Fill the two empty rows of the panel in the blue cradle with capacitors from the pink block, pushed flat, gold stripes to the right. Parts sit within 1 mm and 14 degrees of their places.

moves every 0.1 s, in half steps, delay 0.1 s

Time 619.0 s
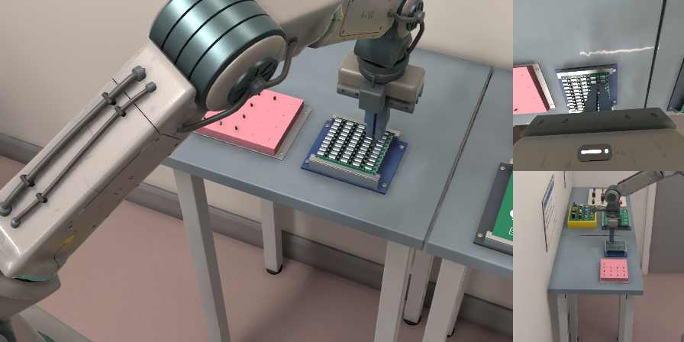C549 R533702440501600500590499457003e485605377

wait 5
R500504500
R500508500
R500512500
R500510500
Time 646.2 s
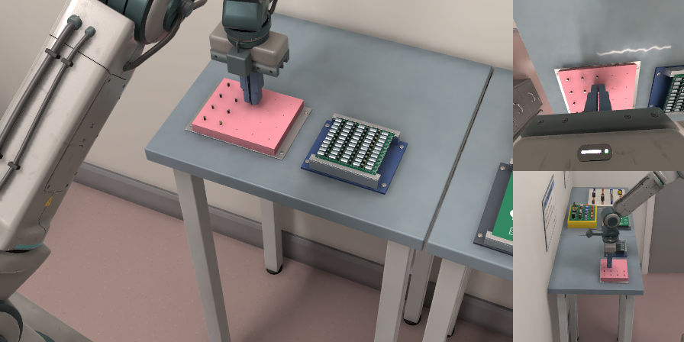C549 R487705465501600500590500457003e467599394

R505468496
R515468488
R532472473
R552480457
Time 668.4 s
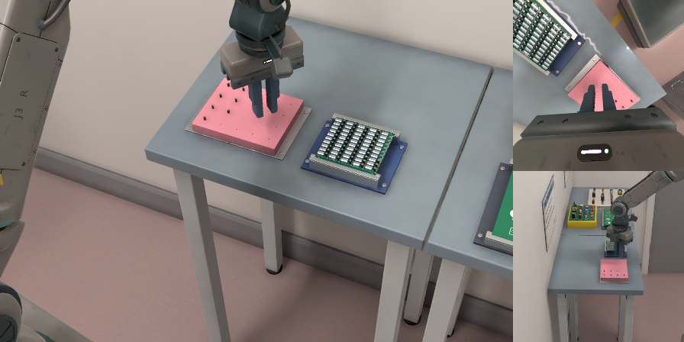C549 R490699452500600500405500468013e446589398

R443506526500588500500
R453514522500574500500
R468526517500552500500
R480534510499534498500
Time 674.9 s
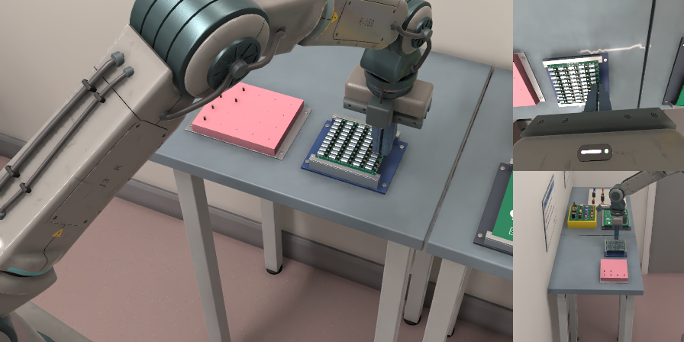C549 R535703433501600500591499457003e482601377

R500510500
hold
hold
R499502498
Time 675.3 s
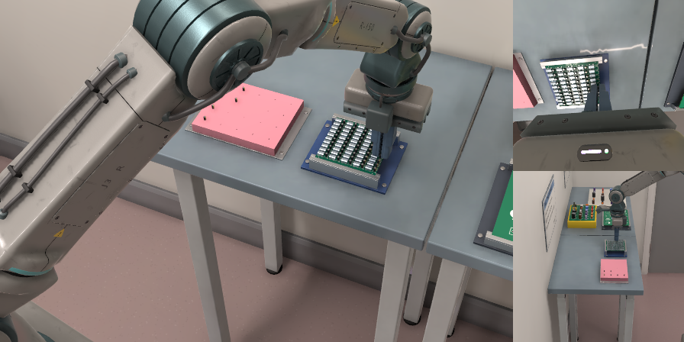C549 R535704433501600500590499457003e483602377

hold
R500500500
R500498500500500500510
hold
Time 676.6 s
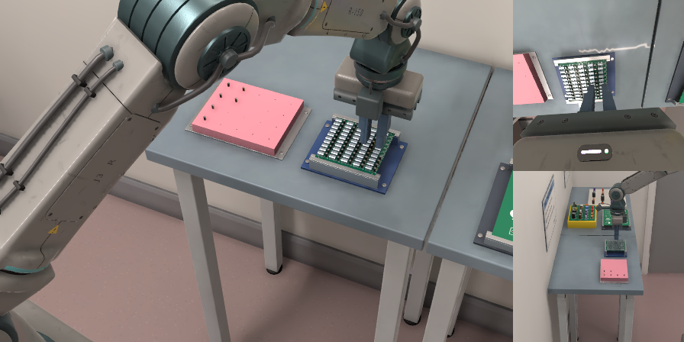C549 R530699436501600500591499457013e480599378

R401496566
R394496570
R390498572
R390500572
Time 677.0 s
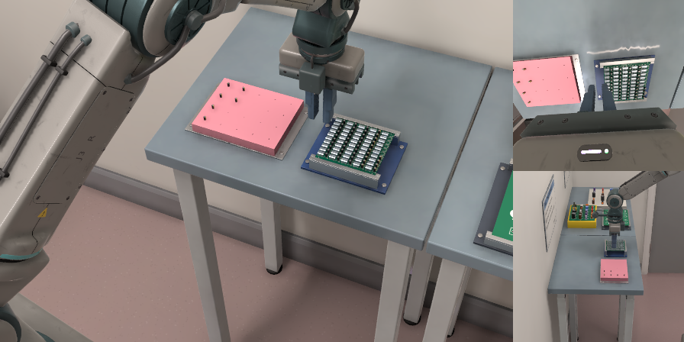C549 R510699449501600500591499458013e471595384

R390502572
R397504567
R411510558
R433518543
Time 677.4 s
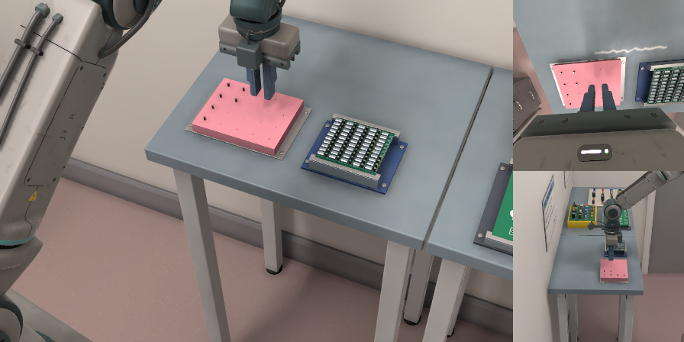C549 R489699463501600500591499457013e462594393

R456530530
R476534516
R491532505
R498520501e510510503
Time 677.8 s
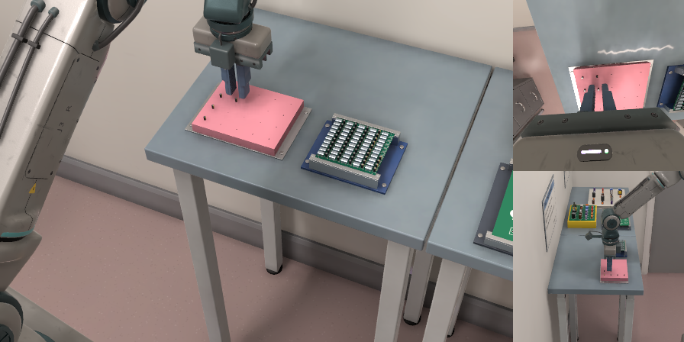C549 R481705468501600500591500458013e458597399

hold
hold
hold
hold
hold
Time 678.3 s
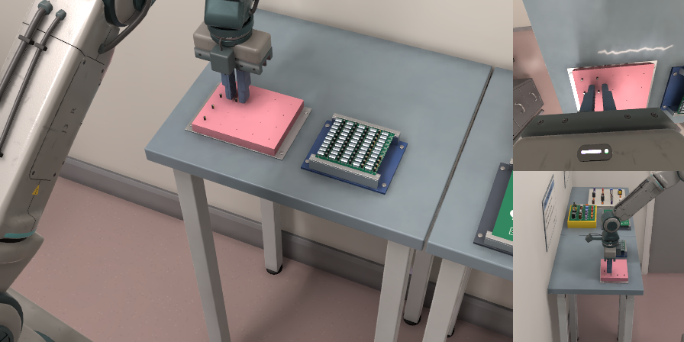C549 R481707468500600500590500457013e459598399

hold
hold
R500500500500500500487
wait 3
R500494500
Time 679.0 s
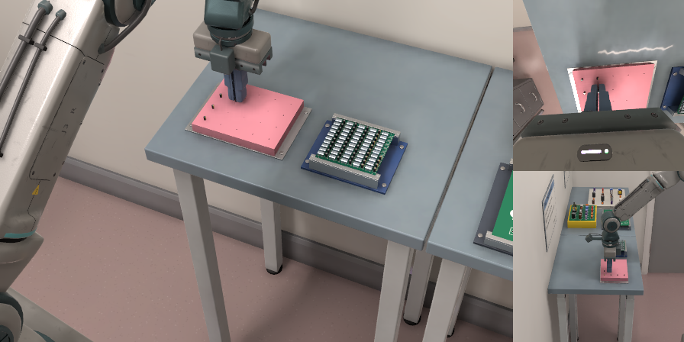C549 R481707468500600500590500457003e459598399

R500484500
R500474500
R500470500
R507468495
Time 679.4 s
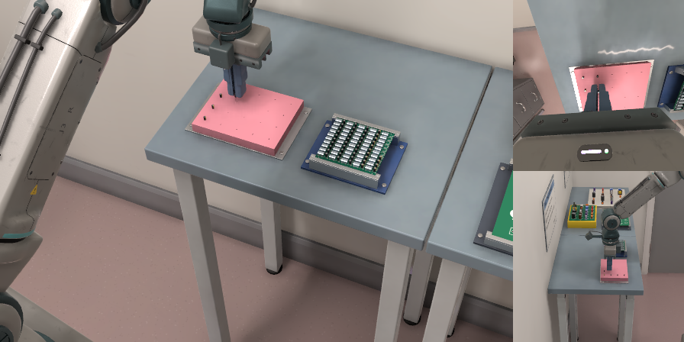C549 R481703468501600501590500457003e459597398

R519468488
R540472476
R562480461
R583488449
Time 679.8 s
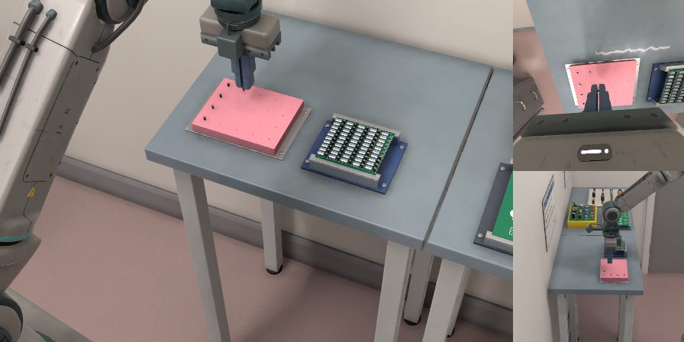C549 R484698466501600501591500458003e459594395

R601494438
R609498433
R612500430
R611500432
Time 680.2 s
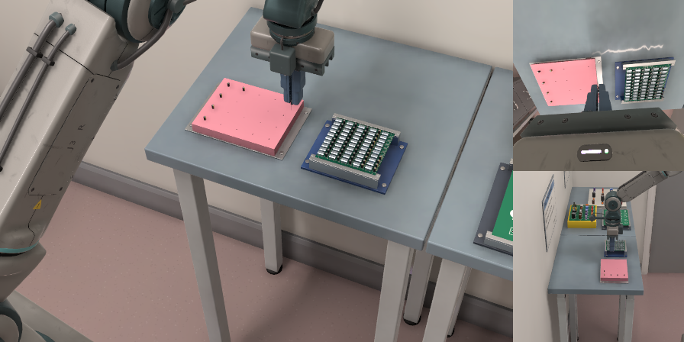C549 R506696453500600500590500457003e467594388

R611500432
R604502437
R592506444
R570510458
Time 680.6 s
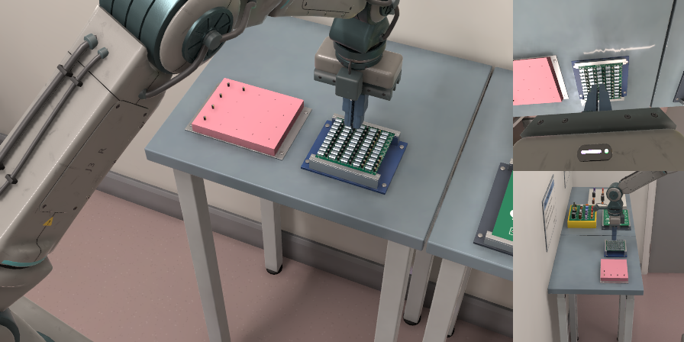C549 R525696441500600500590500457003e476597381

R545516472
R524518484
R508522493
R502518499
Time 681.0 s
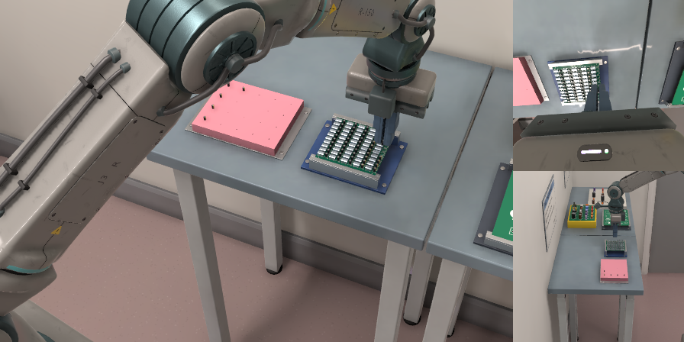C549 R536699435500600500590500457003e481601378

R499514503
hold
R500504500
hold
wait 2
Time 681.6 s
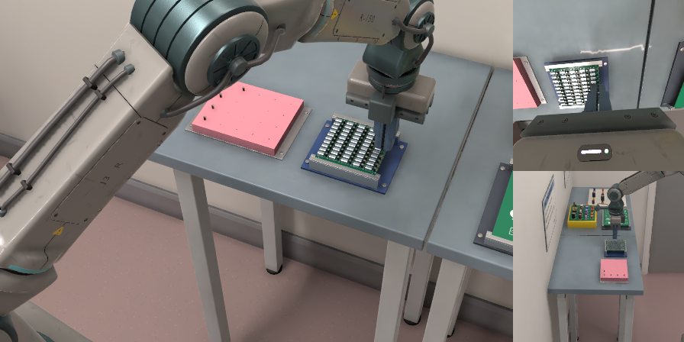C549 R536702435501600500591499457003e482602379

hold
hold
hold
R497502499
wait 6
R500504500
R500508500
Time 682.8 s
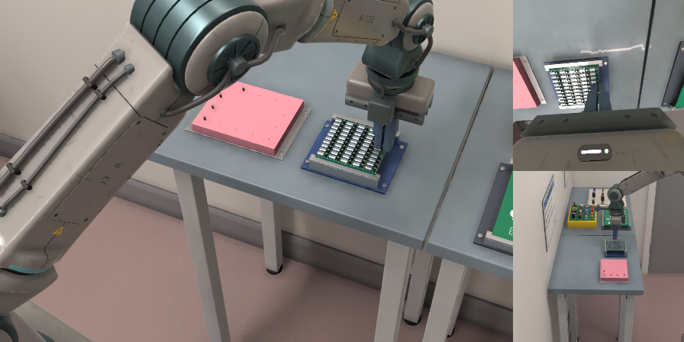C549 R536702435501600500590499457003e482602379

R500512500
R500512500
hold
hold
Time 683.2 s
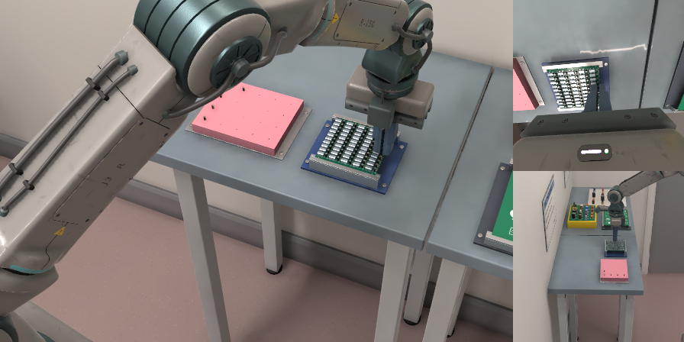C549 R536704435501600500590499457003e482603379

hold
R500500500500500500510
hold
hold
hold
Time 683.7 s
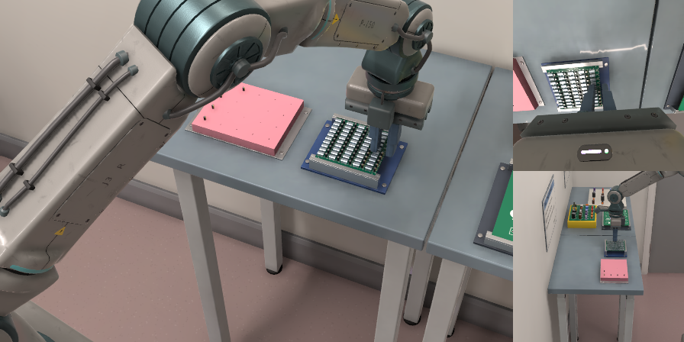C549 R536705435501600500591499457013e482603379

R500498500
R500492500
R498484501
R490476508
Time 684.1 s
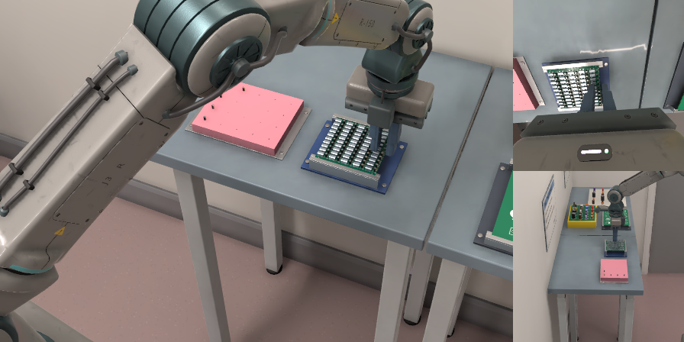C549 R536704435501600500591499457013e482603379

R476474520e487484501
R452480537e478482510
R430486552e470482522
R410494568
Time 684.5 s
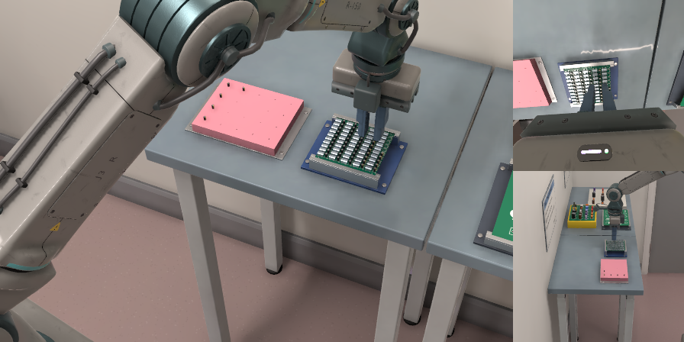C549 R531700438501600500590499457013e480600380

R401496576
R396498580
R394500581
R395502583
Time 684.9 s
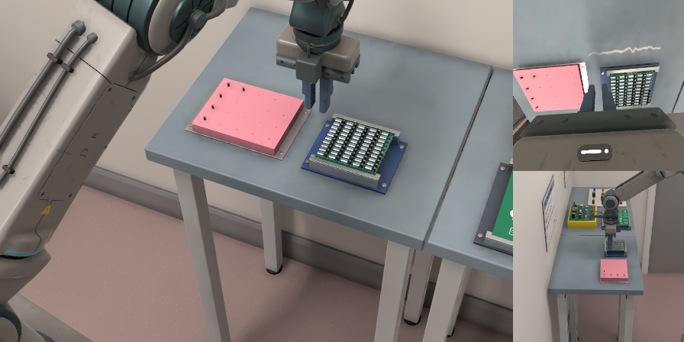C549 R510699455501600500591499457013e471597388

R398504580
R407506572
R424512559
R447524541
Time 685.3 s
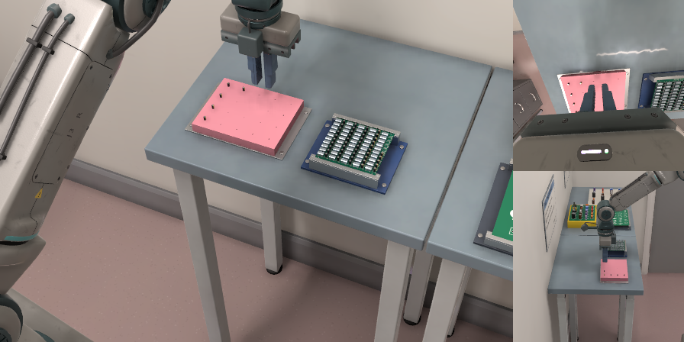C549 R492699468501600500590499457013e462598397

R469534525
R485534510
R494526502
hold
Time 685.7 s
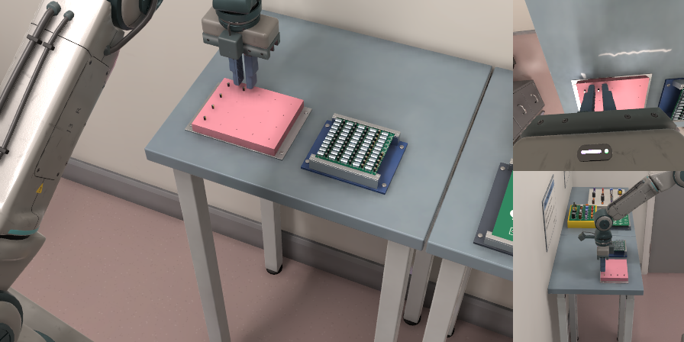C549 R484706475501600500590500457013e459602403

hold
hold
R500500500
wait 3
R500500500500500500487
hold
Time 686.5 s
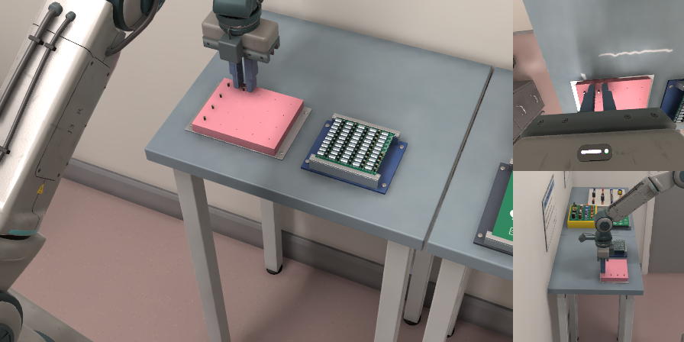C549 R484707475500600500590500457013e460603403

hold
hold
R500494500
R500484500
R500474500
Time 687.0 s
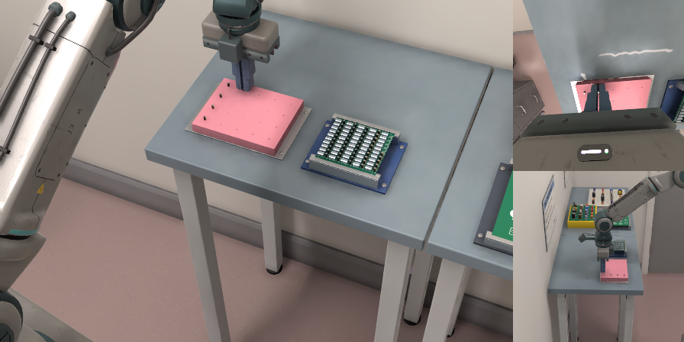C549 R484707475500600500590500457003e460603403

R502470499
R507468495
R518468487
R537472473
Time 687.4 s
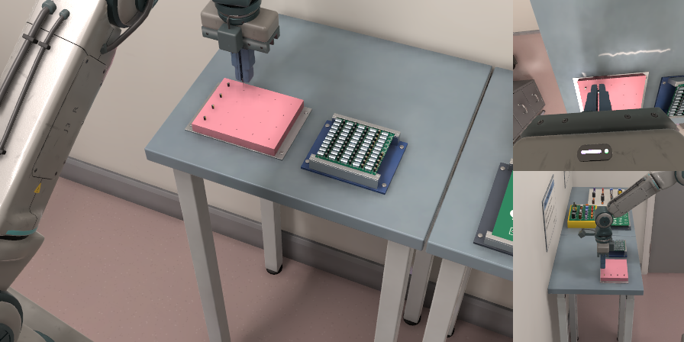C549 R484701474501600500591500457003e459600401

R560480456
R581488442
R598494431e546496453
R606498423
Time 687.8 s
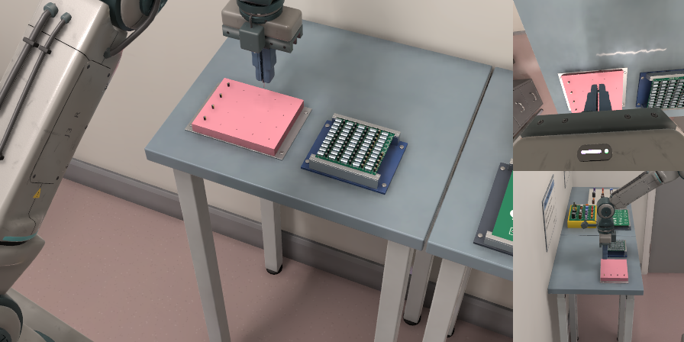C549 R495697467501600500591500458003e463597396

R609498420
R606500423
R606500423
R599504428
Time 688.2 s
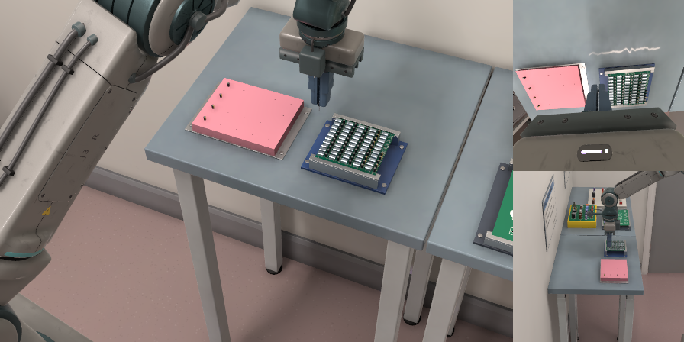C549 R516696451500600500590500457003e472598386

R587504437
R566508454
R544514468
R523520483
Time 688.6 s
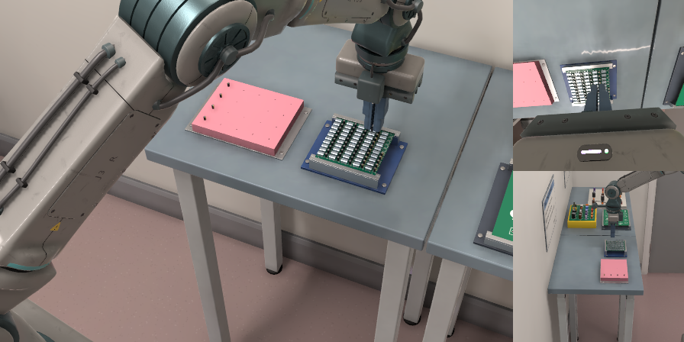C549 R532697440500600500591500458003e480601380

R511522494
R504520499
R500514500
R498506501
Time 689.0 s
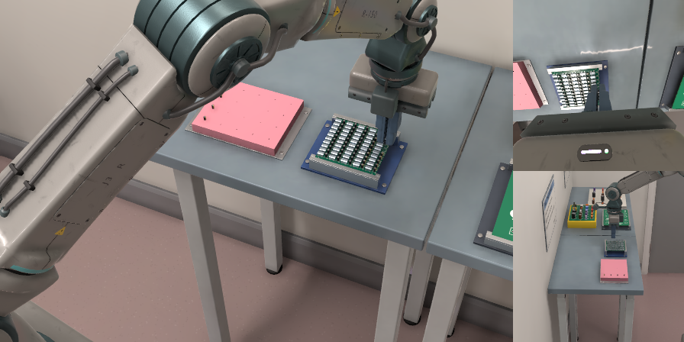C549 R537701436501600500591499457003e482603380

R498502501
hold
hold
hold
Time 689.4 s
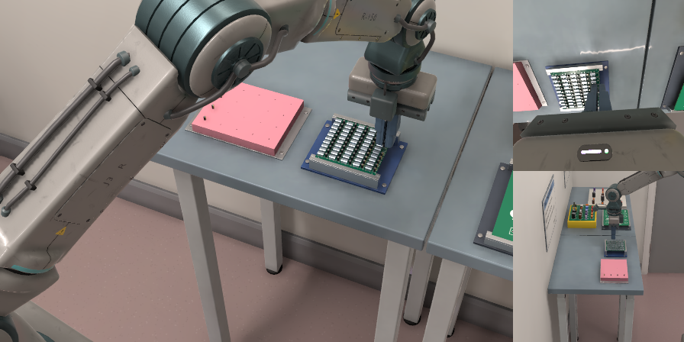C549 R537702436501600500591499457003e482604380

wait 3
R500504500
R500508500
R500512500
R500512500
hold
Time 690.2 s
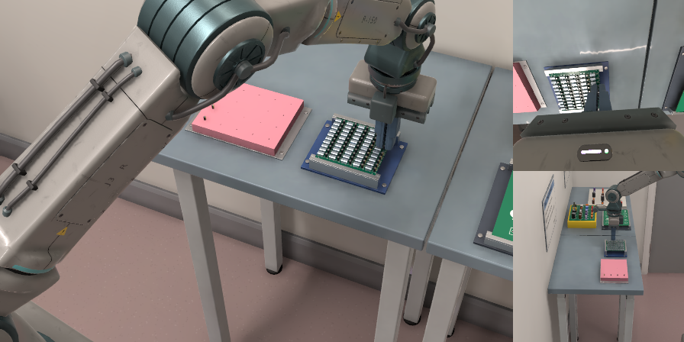C549 R537704436501600500590499457003e483604380

hold
hold
R500500500500500500510
hold
hold
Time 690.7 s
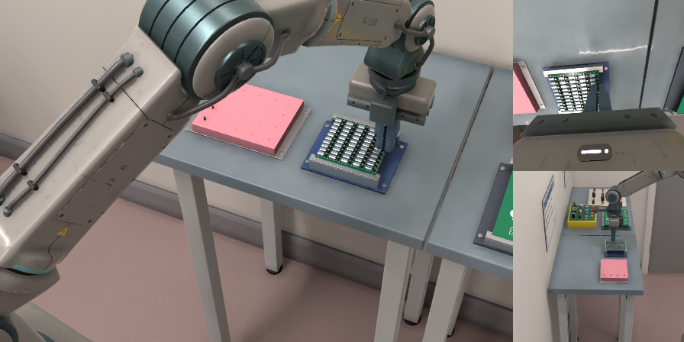C549 R537704436501600500590499457008e483605380

hold
R499498498
R499492498
R498484501
R487476505
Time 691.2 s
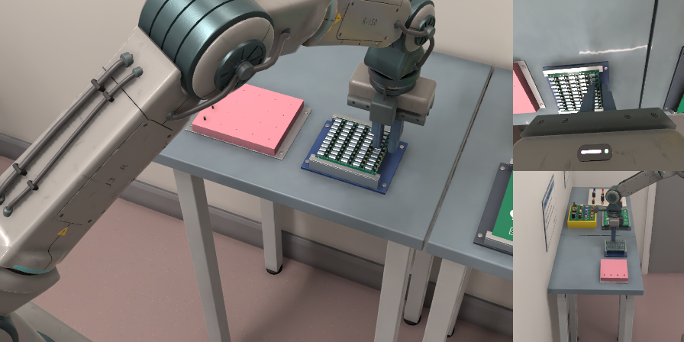C549 R537704436501600500590499457013e483604380

R472474511
R447478518
R426488524
R403494531
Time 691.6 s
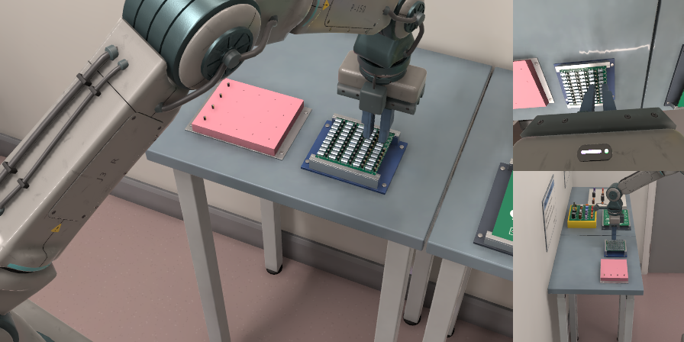C549 R532700438501600500590499457013e479600380

R391496535
R386496537e454466513
R386498537
R388500536
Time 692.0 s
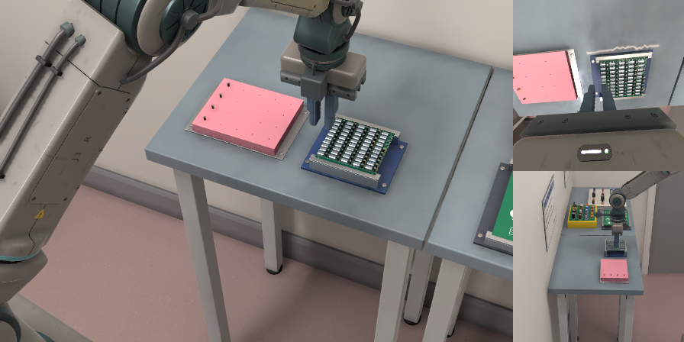C549 R514699444501600500590499457013e470593383

R384500538
R385502540
R388502536
R401506533
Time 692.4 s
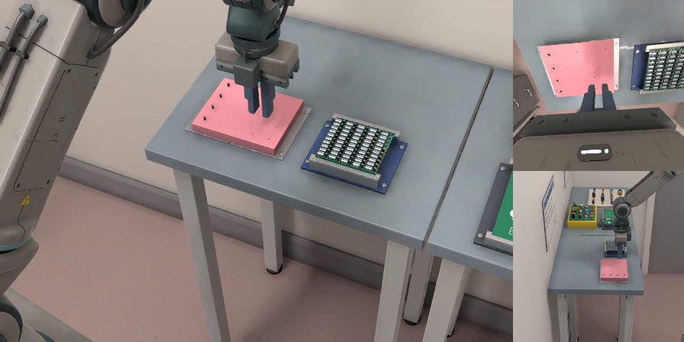C549 R488699452501600500591499458013e460588387

R416512528
R442524518
R464536512
R484534504
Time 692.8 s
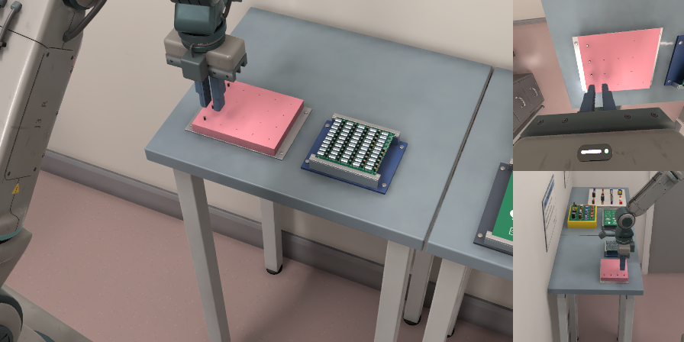C549 R471701458501600500591499458013e452587392

R496526501
R500514500
hold
R500500500
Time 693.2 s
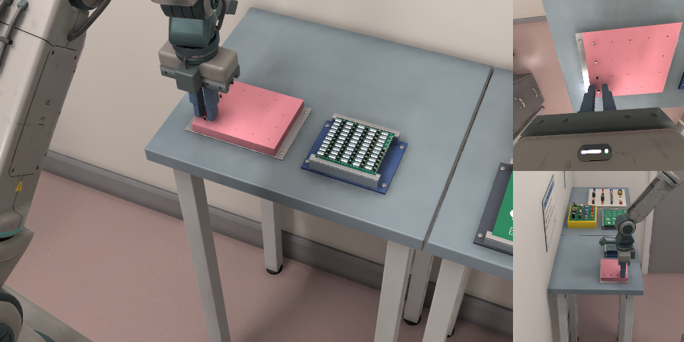C549 R469707459500600500590500457013e453590395

hold
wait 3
R500500500500502500487
hold
hold
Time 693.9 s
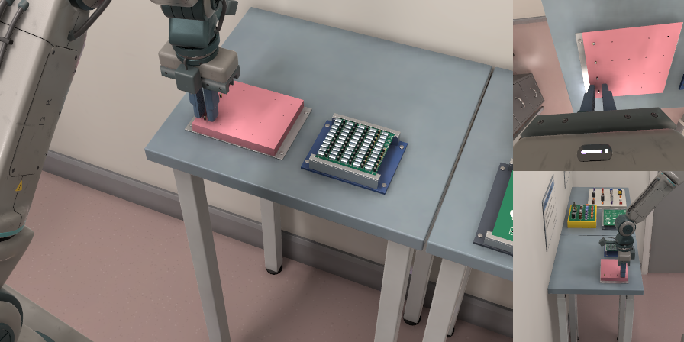C549 R469707459500600500590500457013e453590395

hold
R500494500
R500484500
R500474500
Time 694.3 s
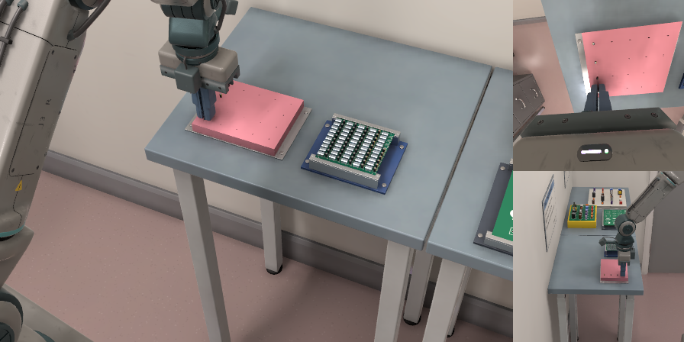C549 R468707459500600500590500457003e453590395

R500470500
R507470497
R519468495
R541470489
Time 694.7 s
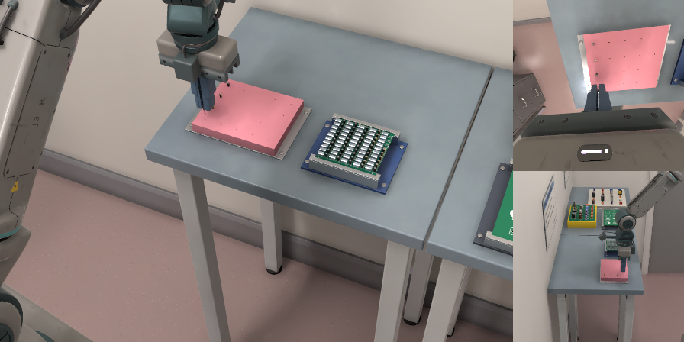C549 R469701458501600500590500457003e452587392

R566478481
R588488473
R606496468500498500500
R613498466
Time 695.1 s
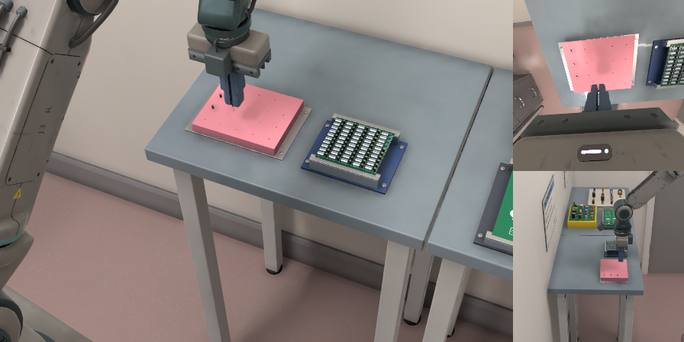C549 R483696454500600500590500457003e456587388

R616500467
R616498467
R615500465e558530478
R617502464
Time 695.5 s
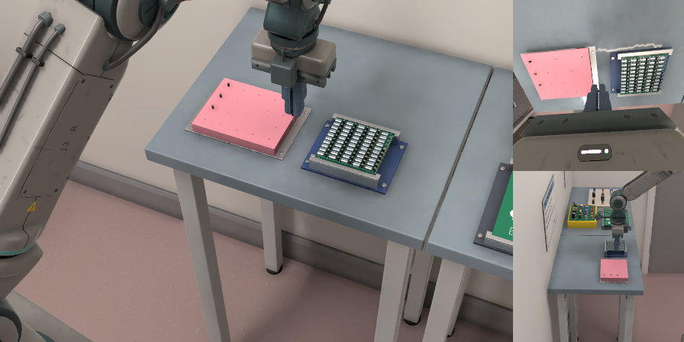C549 R506696448500600500591500458003e466591385

R617502464
R608504470
R594504473
R571510479
